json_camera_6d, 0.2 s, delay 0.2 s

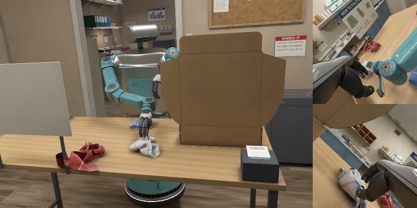R -56 152 1268, -7 94 -33, -20 -34 -92, 29, tips 15 25 124, 21 69 125, 4 70 125. L 17 -47 1373, 6 96 27, 59 -25 77, 35, tips 15 -22 124, 21 -72 126, 4 -72 125. Base. Camera 536, -7 -96 -27
{"right": {"position": [-0.056, 0.152, 1.268], "rotation": [0.978, -0.006, -0.208, -0.198, -0.341, -0.919], "gripper": 0.029, "thumb": [0.015, 0.025, 0.124], "index": [0.021, 0.069, 0.125], "middle": [0.004, 0.070, 0.125]}, "left": {"position": [0.017, -0.047, 1.373], "rotation": [-0.806, -0.115, 0.580, 0.589, -0.252, 0.768], "gripper": 0.035, "thumb": [0.015, -0.022, 0.124], "index": [0.021, -0.072, 0.126], "middle": [0.004, -0.072, 0.125]}, "base": [0.000, 0.000, 0.000]}

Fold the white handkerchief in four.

{"right": {"position": [-0.057, 0.150, 1.262], "rotation": [0.978, -0.007, -0.208, -0.197, -0.341, -0.919], "gripper": 0.018, "thumb": [0.015, 0.029, 0.124], "index": [0.021, 0.061, 0.125], "middle": [0.004, 0.063, 0.125]}, "left": {"position": [0.017, -0.047, 1.373], "rotation": [-0.806, -0.115, 0.580, 0.589, -0.252, 0.768], "gripper": 0.034, "thumb": [0.016, -0.023, 0.124], "index": [0.021, -0.071, 0.126], "middle": [0.004, -0.071, 0.125]}, "base": [0.000, 0.000, 0.000]}
